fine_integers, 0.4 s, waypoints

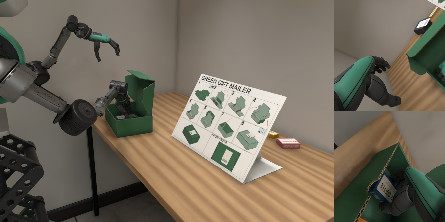R 570 84 800, 37 -5 -93, 12 99 -1, 53, tips 15 12 124, 20 79 125, 4 79 125, -12 78 121, -28 75 109. L 545 220 1089, 33 16 -93, -92 26 -28, 80, tips 15 1 124, 21 -94 125, 4 -94 125, -12 -95 122, -28 -95 107. Base. Camera 82 -1082 1265, 50 80 -32, 85 -53 1
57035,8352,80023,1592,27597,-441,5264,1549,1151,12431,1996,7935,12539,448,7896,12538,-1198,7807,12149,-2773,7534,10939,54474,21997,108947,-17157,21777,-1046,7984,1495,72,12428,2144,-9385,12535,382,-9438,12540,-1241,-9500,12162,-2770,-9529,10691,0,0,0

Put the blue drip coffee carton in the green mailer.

57044,8352,80055,1597,27636,-633,6017,1551,713,12443,2000,8353,12547,441,8241,12563,-1204,8137,12159,-2773,7843,10939,54430,21975,108964,-17102,21809,-1055,8072,1480,72,12424,2142,-9402,12533,387,-9484,12532,-1237,-9438,12149,-2757,-9494,10729,-52,41,1
